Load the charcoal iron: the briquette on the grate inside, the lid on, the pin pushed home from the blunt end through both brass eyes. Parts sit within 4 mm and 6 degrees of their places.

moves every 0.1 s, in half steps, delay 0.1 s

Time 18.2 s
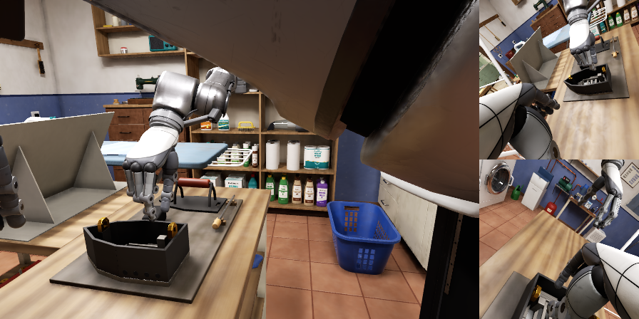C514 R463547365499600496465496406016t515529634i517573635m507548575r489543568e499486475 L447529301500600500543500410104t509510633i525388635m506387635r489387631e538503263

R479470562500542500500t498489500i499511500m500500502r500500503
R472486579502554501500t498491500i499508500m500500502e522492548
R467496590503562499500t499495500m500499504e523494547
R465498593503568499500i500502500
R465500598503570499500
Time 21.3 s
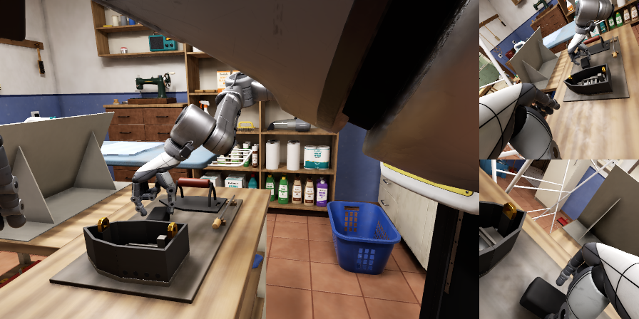C514 R447569406501600500400501498031t513514634i517576635m507547580r489543571e504498489 L447529301500600500543500410104t509510633i525388635m506387635r489387631e538502263

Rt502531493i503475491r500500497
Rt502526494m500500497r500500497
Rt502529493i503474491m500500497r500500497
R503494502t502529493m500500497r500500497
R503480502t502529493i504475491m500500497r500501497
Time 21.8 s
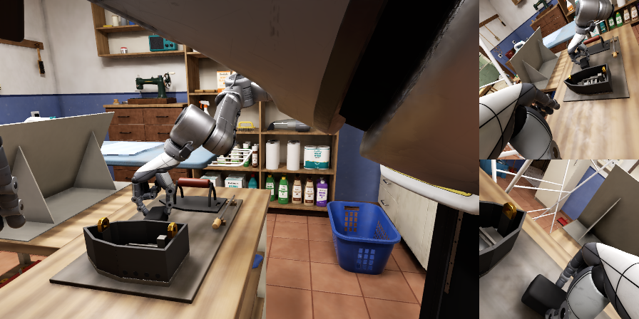C514 R447569406500600500400500498022t514520634i516570634m507547574r489543566e504498489 L447529301500600500543500410104t509510633i525388635m506387635r489387631e538502263

R503460499500494500500t502526494i504478492m500500497r500501497
R501434498500482500500t501523495i503481494m500500497r500501497
R503414499500468500500t501521496i503483495m500500497
R503406499500460500500t501519496i503484495m500501497r500501498e520442521
R504408493500454500500t500517497i502485496e521440520
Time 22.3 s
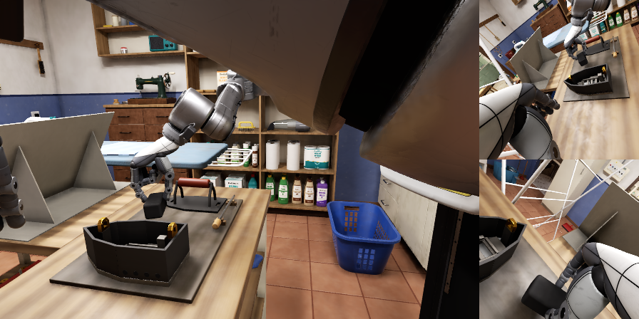C514 R447555405500600501402500483023t514520634i517571635m507547569r489545562e507488493 L447529301500600500543500410104t509510633i525388635m506387635r489387631e538502263

R503420479500450500500t500516497i502486496r500502499
R506438462500448500500t500516497
R510460441498446499500t500515497i502487496
R511478423498442499500t500515497
R514492410500440500500t500515497i502486496
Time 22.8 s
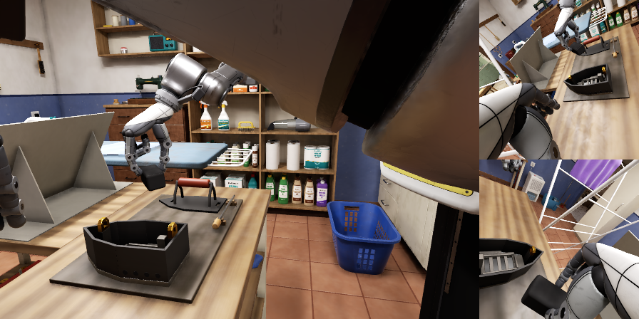C514 R449540396500600501419501441024t514520634i517571635m507548568r489547560e507480490 L447529301500600500543500410104t509510633i525388635m506387635r489387631e538502263

R516496407499438502500t500516497i502485496
R517496405497438501500t500518497i503484495e464502427
R516498407497438501500t500518497i502483495e464506420
R515504413500444500500t500518497
R514512427500452500500t500518497
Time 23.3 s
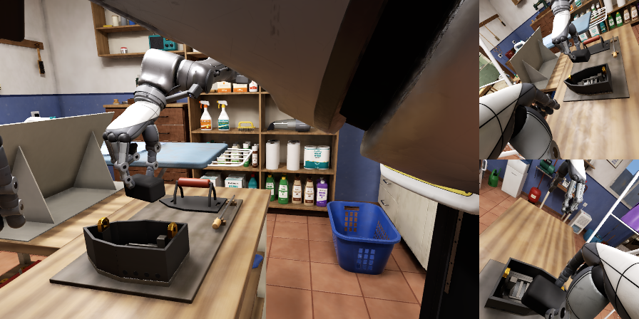C514 R452540372500600500462500407023t514520634i517571635m507548568r489547560e499481473 L447529301500600500543500410104t509510633i525388635m506387635r489387631e538502263

R509524454498470499500t500518496i503484495
R505532480497486501500t500517496
R504524498t499517497i502485496
Rt500517497i502484495
Rt500519496i502483494
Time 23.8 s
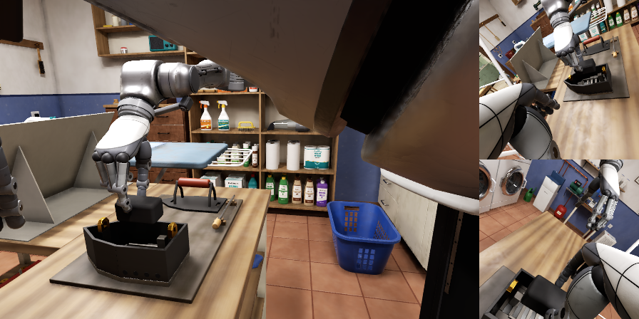C514 R453546364500600500480500402023t514520634i517571635m507548568r489547560e496486467 L447529301500600500543500410104t509510633i525388635m506387635r489387631e538502263

Rt499519497i502483495
R501502503t500519496
R495516504t500520496
R491532504499502497500t500519496
R492542502t499518496i502484495e494522487
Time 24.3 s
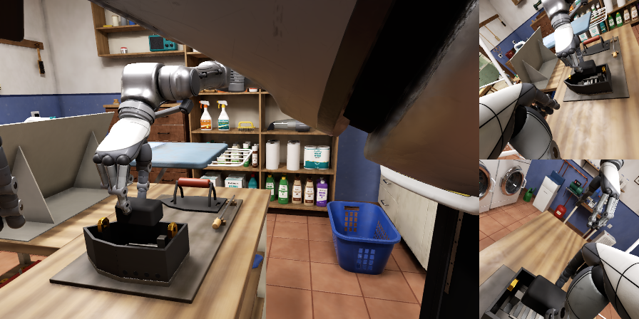C514 R452548364500600500480500402023t514520634i516571635m507548568r489547560e496488467 L447529301500600500543500410104t509510633i525388635m506387635r489387631e538502263

R496546500t499517497e496522491
R500542500t499516497i503485496
R503544502t499516497
R503536502t499516497
R503530502t499516497
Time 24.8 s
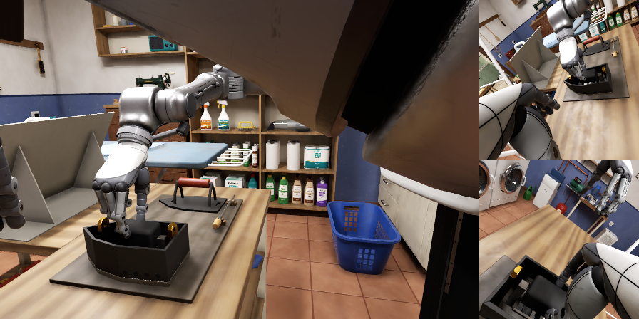C514 R451560364501600499479500402023t514520634i517571635m507548568r489547560e495494466 L447529301500600500543500410104t509510633i525388635m506387635r489387631e538502263

R502520501t499516497
R502514501t499516497
Rt499516497
Rt499517497i502483495
Rt499517497i502482494
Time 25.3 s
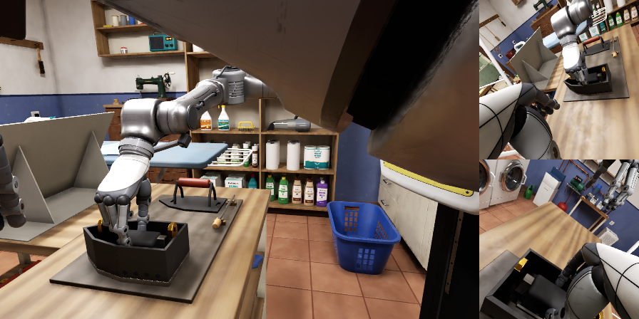C514 R451563364501600500479500402023t514521634i518572635m507548568r489547560e495496465 L447529301500600500543500410104t509510633i525388635m506387635r489387631e538502263

Rt499517497
Rt499517497
R502504504t499518496i502482494
R503502507t499514498i501486496
R504502509t500505500i501495499
R504502509t500499500i501500500
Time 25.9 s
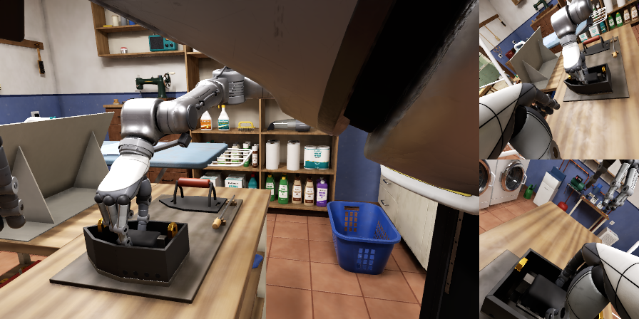C514 R451563364501600500479500402023t514521634i517572635m507548568r489547560e495495466 L447529301500600500543500410104t509510633i525388635m506387635r489387631e538502263

R504500509i501500500
R504500509t500498500
R503498507i499500500
Rt500497500i500501500
hold
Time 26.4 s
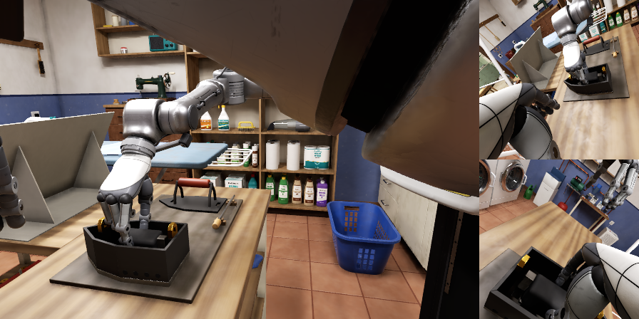C514 R451563365501600499479500402026t514520634i517575636m507548568r489547560e495496467 L447529301500600500543500410104t509510633i525388635m506387635r489387631e538502263

Rt499496500i500501499
Rt500501501i498500500m499499512r500497511
Rt501505500i499501500
Rt501506500i499501500
Rt501506500i500501500
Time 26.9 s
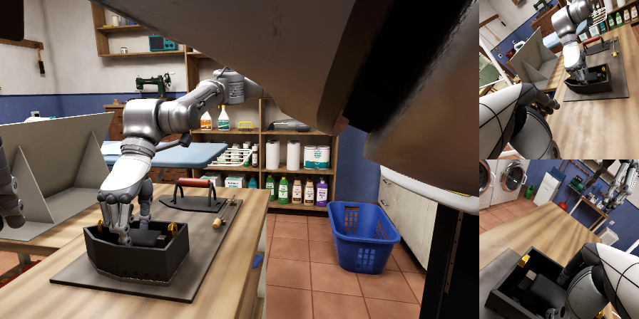C514 R452563366501600499479500402024t514522634i516578636m506547579r489544571e495496467 L447529301500600500543500410104t509510633i525388635m506387635r489387631e538502263

Rt500509499i501488498m501500500r500500499
Rt501519496i503476494m500500497r500500497
Rt502527492i504468490
Rt502526492i504473491m500500496r500500497
Rt502525493i503475492m500500497r500500497
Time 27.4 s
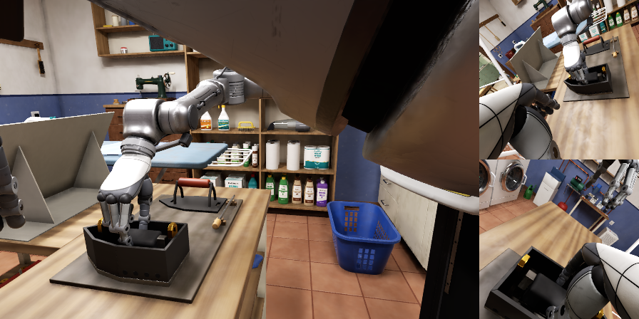C514 R451563365501600499479500402021t514524634i516574635m507547576r489544568e495496467 L447529301500600500543500410104t509510633i525388635m506387635r489387631e538502263

R502496501t502522495i503478494m500500497r500500497
R501496498t501520495i502480494m500500497r500500497
R502496497t501519495i503482495m500500497r500501497
R501498494t501517496i502484496m500500497r500501497
R502500497t501515497i502485497m500500497r500501497
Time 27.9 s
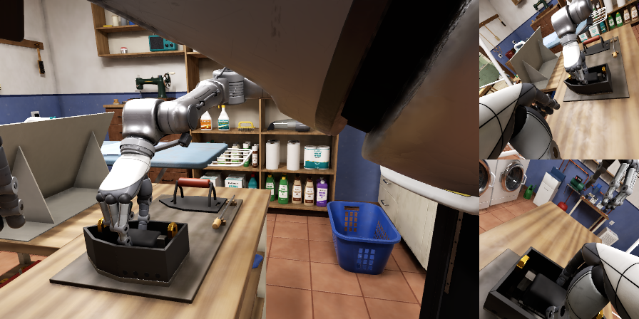C514 R451563365501600499479500402021t514523634i517574635m507547571r489545563e495496467 L447529301500600500543500410104t509510633i525388635m506387635r489387631e538502263

R503504499t501515497m500501497
R503506502t501515497r500501498
R503508502t501514497i502486496m500501498
Rt500513498r500501499
Rt500513498i501487497
Rt501517496i502484496
